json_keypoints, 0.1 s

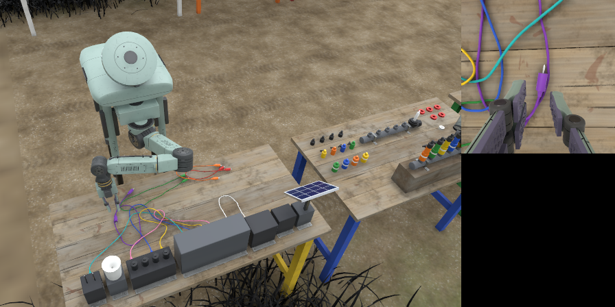R 540 -240 910, 19 5 -98, -4 -100 -6, 26. Base. Camera 1719 -301 2399, -62 35 -71, 42 90 7
{"arm": {"points": [517.8, -246.1, 1027.6, 541.1, -216.8, 911.3, 539.3, -262.6, 908.5]}, "base": [0.0, 0.0, 0.000]}

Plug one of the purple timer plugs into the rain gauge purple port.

{"arm": {"points": [514.3, -243.8, 1027.6, 540.4, -217.0, 911.3, 534.0, -262.4, 908.5]}, "base": [0.1, 0.0, 0.000]}
